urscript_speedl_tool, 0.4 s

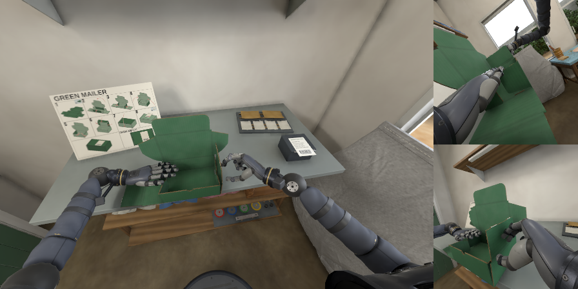R 37 477 344, -85 53 2, -26 -45 85, 38, tips 15 20 124, 24 73 126, 6 73 125, -10 40 67, -22 39 60. L -228 582 340, 61 79 3, -77 61 -18, 28, tips 49 -106 74, 26 -144 97, 4 -153 102, -18 -145 98, -40 -124 84. Base. Camera 1427, 0 70 71, 100 0 0

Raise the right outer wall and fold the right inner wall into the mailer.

speedl(in_tool([0.036, 0.026, 0.052, 0.60, -0.27, -0.67]), a=5) # right
rq_move(152) # right
set_thumb([0.000, 0.000, 0.000]) # right
set_index([-0.001, 0.003, -0.003]) # right
set_middle([0.000, 0.000, 0.000]) # right
set_ring([0.000, 0.000, 0.000]) # right
set_little([0.000, 0.000, 0.000]) # right
speedl(in_tool([0.000, 0.000, 0.000, 0.00, 0.00, 0.00]), a=5) # left
rq_move(165) # left
set_thumb([-0.003, 0.000, 0.000]) # left
set_index([0.000, 0.000, 0.000]) # left
set_middle([0.000, 0.000, 0.000]) # left
set_ring([0.000, 0.000, 0.000]) # left
set_little([-0.001, -0.003, 0.000]) # left
set_base([0.000, 0.000, 0.000])
